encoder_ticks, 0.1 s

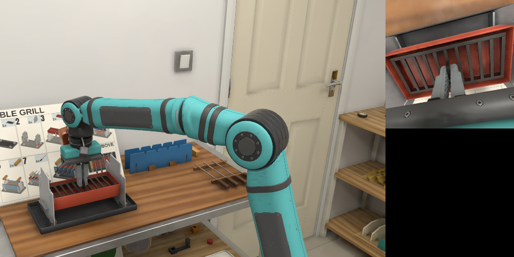R joints -30 14 87 0 80 27, 696 367 108, -1 0 -100, -5 100 0, 6. Camera -498 699 742, 81 -48 -35, -50 -87 6
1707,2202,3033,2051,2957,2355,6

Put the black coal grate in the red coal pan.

1708,2204,3051,2051,2937,2355,0
